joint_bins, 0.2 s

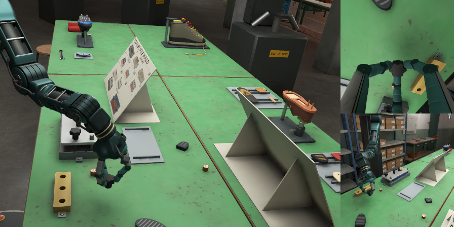R joints 37 37 60 28 -68 132, 547 -292 85, 0 0 -100, -99 -11 0, 31, tips 0 -23 152, 22 12 151, -20 12 152. Torso joints 805. Base. Camera 676 -1148 746, 4 90 -44, 99 2 11

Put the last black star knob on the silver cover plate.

127 118 167 132 95 127 28 128 128 128 128 128 128 128 128 128 128 128 128 128
